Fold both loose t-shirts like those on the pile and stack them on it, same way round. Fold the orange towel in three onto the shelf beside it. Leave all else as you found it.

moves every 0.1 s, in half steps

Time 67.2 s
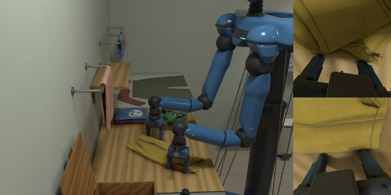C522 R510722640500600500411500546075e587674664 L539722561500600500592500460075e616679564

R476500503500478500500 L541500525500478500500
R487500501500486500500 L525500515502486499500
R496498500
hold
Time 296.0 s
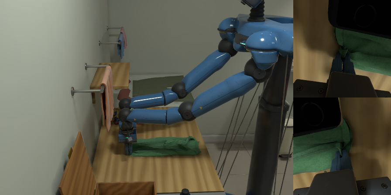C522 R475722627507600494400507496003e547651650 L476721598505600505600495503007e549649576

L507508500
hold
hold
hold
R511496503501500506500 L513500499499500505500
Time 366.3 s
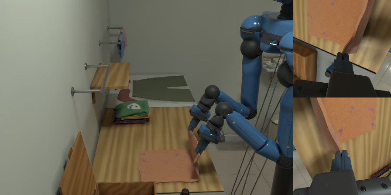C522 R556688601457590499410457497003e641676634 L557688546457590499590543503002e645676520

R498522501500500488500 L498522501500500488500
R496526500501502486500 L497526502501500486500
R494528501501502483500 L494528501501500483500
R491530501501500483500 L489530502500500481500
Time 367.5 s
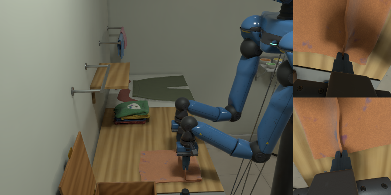C522 R542710601498600500400498497003e616674624 L543710546499600500600501503002e619674528

R474526499501500483500 L474526499500500481500
R478524499501500483500 L477524500501500483500
R479520501501500483500 L478520499501500486500
R481518500501500486500 L481518500501500486500
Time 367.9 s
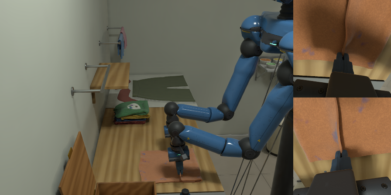C522 R537716600512599501401512497003e605671622 L538716546512599501599488503002e608671529

R486516499499500487500 L486514499499500487500
R488512500500500488500 L488510500500500488500
R491508501500500493500 L491508501500500493500
R496502500500500496500 L496504500500500496500
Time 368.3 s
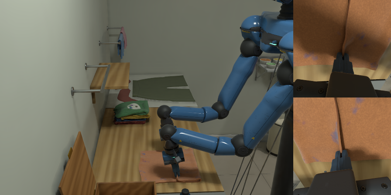C522 R534719600520598501402520497003e599668621 L535718546520598501598480503002e601668530

R500500500
hold
hold
R497500499500500504514 L497500499500500504514
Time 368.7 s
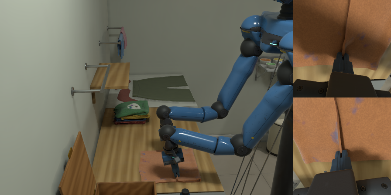C522 R534719600521598501402521497003e598668621 L535719546521598500598479503002e601668530

R493500500501500509518 L493500500501500509518
R490498499500500512500 L490500499500500512500
R490500499498500513526 L490500499500500512525
R491500501498500513500 L493500500500500512500
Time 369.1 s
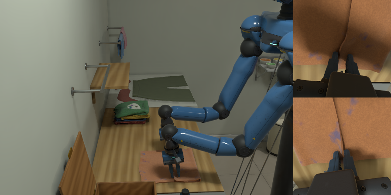C522 R532719600513599500401513497019e601669621 L533719546513599501599487503027e603669530

R491500501500500512500 L491500501499500514500
R496500500501500509500 L496500500499500510500
R497502499500500507500 L497502499499500505500
R492502498500500504500 L491502501500500504500
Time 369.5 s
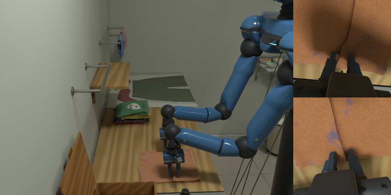C522 R530719600506600500400506497029e603670622 L532719546506600500600494503027e606670529

R483500499 L482500501
R474500499499500503500 L474500499501500502500
R469500500499500503500 L468500498499500503500
R464492498500500504500 L465494500499500505500
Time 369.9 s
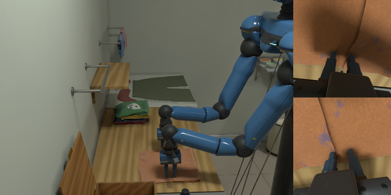C522 R525719600504600500400504497029e600669621 L526720546504600500600496503027e602669530

R461486498500500507500 L462486502500500507500
R462480495500500507500 L461478505500500507500
R463476492500500507500 L461476505500500507500
R475484494 L476484503
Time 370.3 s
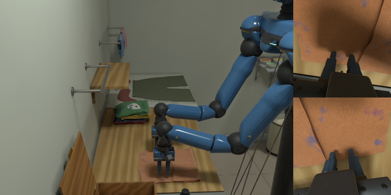C522 R516715599499600500400499497029e594666619 L518716547499600500600501503027e596666531

hold
hold
R501498502
hold
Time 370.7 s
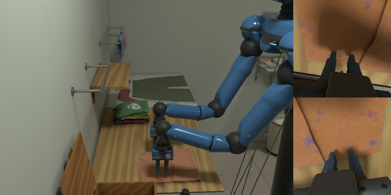C522 R515715599498600500400498497029e593666619 L517715547498600500600502503027e596666531

hold
R479498496501500502500 L479498503501500502500
R461494493 L458494504
R454496493 L453494503
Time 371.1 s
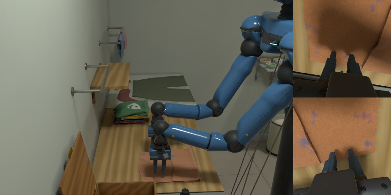C522 R511714598498600500400498497029e589663618 L512714547497600500600503503027e592663532

R453498496 L454498502
R457498495 L457500502
R460498496 L460498503
R466498497 L464498503500500500500
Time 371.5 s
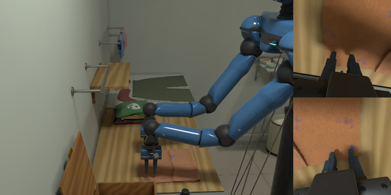C522 R501714597498600500400498497029e580657616 L503714548498600500600502503027e583657533

R468498498500500500500 L469498502
R473498498 L473498502
R479498496 L479498501500500500500
R489500497 L488498500
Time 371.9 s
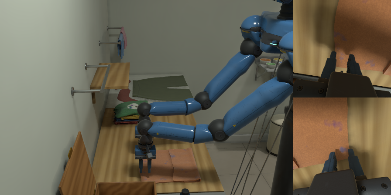C522 R496714596498600500400498497029e574651615 L497714548498600500600502503027e576651534

hold
R501498502
hold
hold
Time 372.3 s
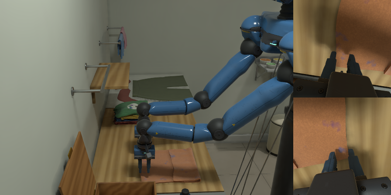C522 R495714596498600500400498497029e574651615 L496714548498600500600502503027e576651534

hold
R499506498499500498500 L500506500499500498505
R499512498500500496500 L499514498500500496500
R496518498500500493500 L496518498501500495500
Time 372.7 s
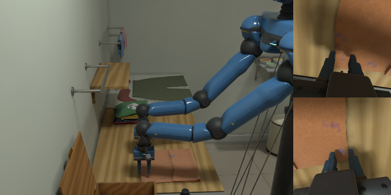C522 R495716596499600500400499497029e572650615 L496716548500600500600500503032e574649534

R495522496500500493500 L496522498500500493497
R495524496500500493500 L496524498500500493500
R498522497499500494500 L497522499500500493500
R499516498500500496500 L499518498500500496507
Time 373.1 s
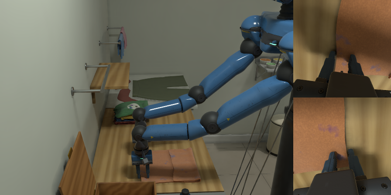C522 R494721595505600500400505497029e566643614 L495721547506600500600494503032e569643534

R500514500501500497500 L499512498501500497500
hold
R500502500500500500496 L502502499500500500493
R502504499 L502504499
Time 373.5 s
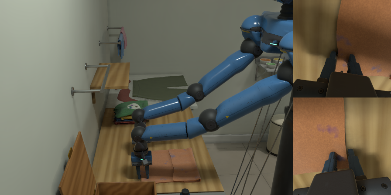C522 R494722595507600500400507497029e564639613 L495722547507600501600493503029e566640534

R504502500500500500490 L504504500499500498490
R507502500 L507502500
R507502500500500500490 L509502499500500500490
R507504500 L506502499500500500493
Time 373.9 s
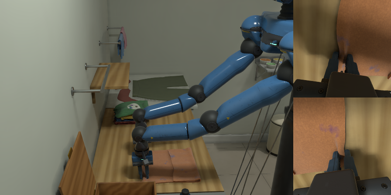C522 R495722595507600500400507497013e565642613 L496722547507600501600493503019e568642534

R505504501500500500496 L506504499500500500490
R505504501 L504504500
R505504501500500500497 L504504500500500500497
R507502500 L507504500
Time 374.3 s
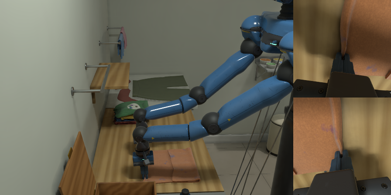C522 R496722595506600500400506497005e567644614 L497722547507600501600493503005e569644534

R507504500 L507502500
hold
hold
R504504500501500497490 L503504501500500500490
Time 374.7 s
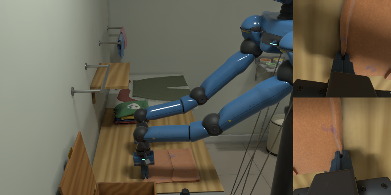C522 R496722595506600500400506497005e568645614 L498722547507600501600493503005e570645534

hold
R503504501500500500500
hold
L504502500
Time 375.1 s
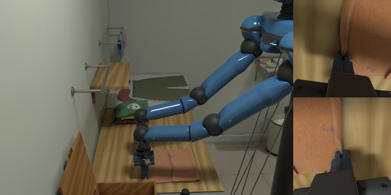C522 R496722595507600500400507497004e568645614 L498722547507600501600493503004e571645534

hold
hold
hold
R510496501500500504500 L507496500499500505500
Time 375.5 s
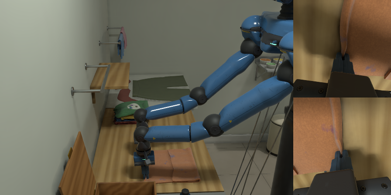C522 R496722595506600500400506497004e568645614 L498722547506600501600494503004e571646534

R517486501500500512500 L516486500499500510500
R524480502500500516500 L523478500499500514500
R528474500500500516500 L526474501499500517500
R531472500499498517500 L529474501500500519500
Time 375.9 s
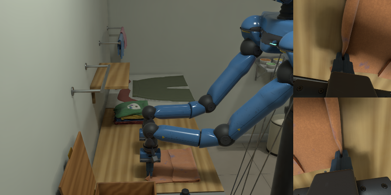C522 R501717595495600500400495498004e580657616 L503717547495600500600505503004e583657533

R529472501499498517500 L529472501499500517500
R532472502500500516500 L532470502499500514500
R534468503501500513500 L533468501501500513500
R536466502500500512500 L535466500501500513500
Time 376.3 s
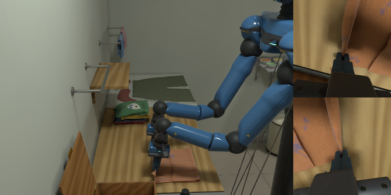C522 R508712596485599500401485497004e593665618 L509711547485599500599515503004e596665532

R538464501498500513500 L538464501498500513500
R538464501499500514500 L539464502498500513500
R539462502501500513500 L539464502499500514500
R540464501499500514500 L538464501500500516500
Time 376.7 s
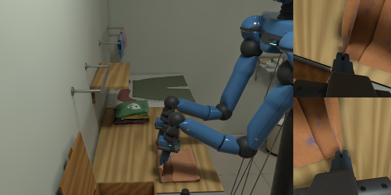C522 R517702596473596499404473497004e603670620 L518702548473596499596527502004e607670530

R540466501499500514500 L540466501499500514500
R540470501500500512500 L540470501499500510500
R542478500501500509500 L540478501500500507500
R542496500 L540496501500500504500
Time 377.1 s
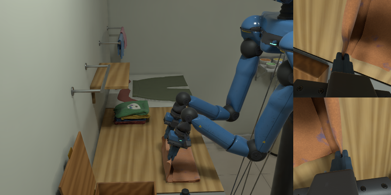C522 R526697596465594499406465497004e614674622 L527697548466594499594534502004e617674529

R540512501 L540512501
R539522502 L540522501499500503500
R539526502499500503500 L540526501
R539528502 L538528501
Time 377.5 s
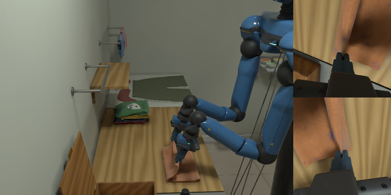C522 R535702597465594499407465497004e623676626 L536702548465594499594535502004e627676526

R539530502 L538528501
R538530501 L536528502
R535528500501500497500 L534528503502500499500
R533526501 L533528501501500497500
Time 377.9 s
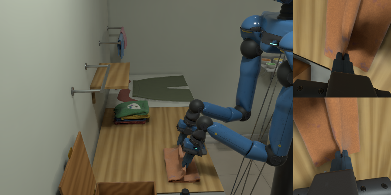C522 R543708597466594499406466497004e632676629 L544708549466594499594534502004e636677524

R532526502501500497500 L532526499
R529524501 L531524500501500497500
R529522501499500498500 L529522501501500497500
R526520501499500498500 L526520501
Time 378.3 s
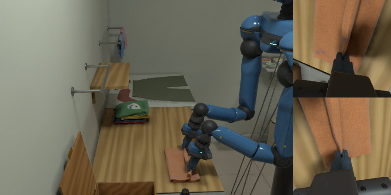C522 R550713597467595499406467497004e638676632 L551713549468595499595532503004e642676521

R524518502501500497500 L523518500499500498500
R522516501501500497500 L522516501
R517514501 L517514501501500497500
R510508501499500498500 L510508501
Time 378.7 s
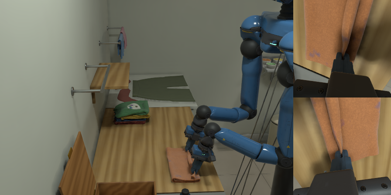C522 R554717597469595499405469497004e642676634 L555717549469595499595531503004e646676520

hold
R500500500
hold
R502498499500500500514 L502498499500500500515
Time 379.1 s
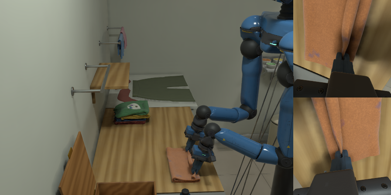C522 R554717597469595499405469497004e642676634 L555717549470595500595530503004e646676520

R504496500501500497508 L504496500501500497508
R507496500500500493520 L507494500500500493520
R510498501500500488500 L509496499498500489500
R512500500500500488518 L512500500499500487524
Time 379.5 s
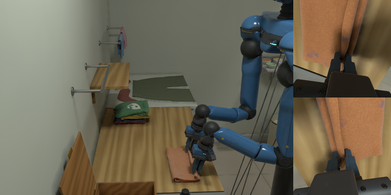C522 R556716598476597499403476498022e640676633 L557716549476597499597524502012e644676520

R512500500502500487500 L513502502501500486500
R514500501501500486517 L514502501502500487528
R513500499500500488500 L513500499500500488500
R512500500499500491500 L512500500499500491500
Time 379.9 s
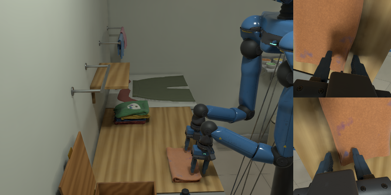C522 R559717597484599500401484497046e638676632 L560717549485599500599515503045e642676521

hold
R503500501501500497500 L503500501501500497500
R500500500
hold
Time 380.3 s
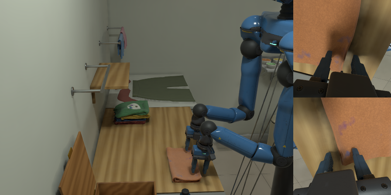C522 R559717598486599500401486497046e637677632 L561717549487599500599513503045e641677522

hold
hold
R496502500499500503500 L496500500499500503500
R488504500500500504500 L490504499500500504500
R487506501500500504500 L488508500500500504500
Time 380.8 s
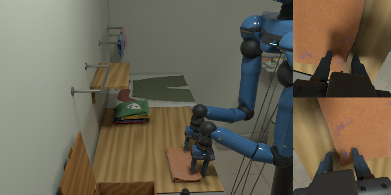C522 R558717598484599500401484497046e637677632 L559717549484599500599516503045e641677522

R487510498499500505500 L490510499499500505500
R493514500500500504500 L493512500
R498514501 L498514501499500503500
R500514500 L500514500
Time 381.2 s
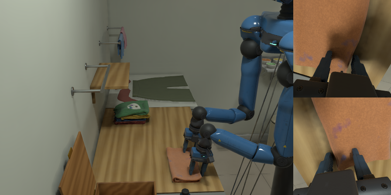C522 R556720598482598500402482497046e638677632 L558720549482598499598518503046e642676521

R500512500 L502512499
R500506500 L502508499
R500502500498500501494 L500504500500500500495
R497502499499500503500 L497502499501500502500
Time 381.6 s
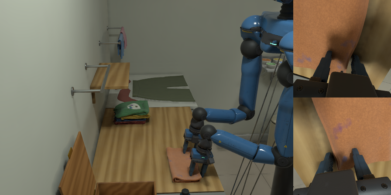C522 R556721598481598499402481497046e638676632 L558721549481598499598519503045e642676521

R495502499500500504488 L496502500500500504489
R491502501500500504500 L493502500499500505500
R488502500500500507483 L493502500499500505490
R493502500500500507500 L493502500501500506500
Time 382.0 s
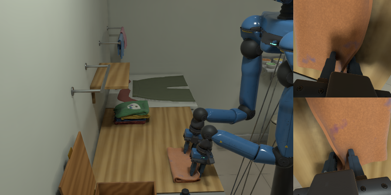C522 R555721597477597500403477497029e639676632 L557721549477597499597523502029e643676521

R495502499501500509493 L493502500501500509493
R493502500499500510500 L493500500499500510500
R496502500499500510494 L495502499499500510494
R493502500499500510500 L493502500502500511500
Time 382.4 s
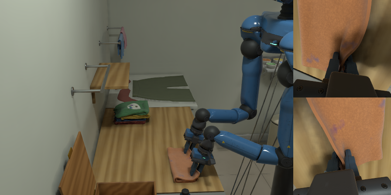C522 R553721597469595499405469498017e641676634 L555721549469595499595531502017e646676520

R493502500501500509494 L493502500501500509493
R493502500501500506500 L492502498499500505500
R493502500499500503495 L492502498499500503494
R493500500 L490500499
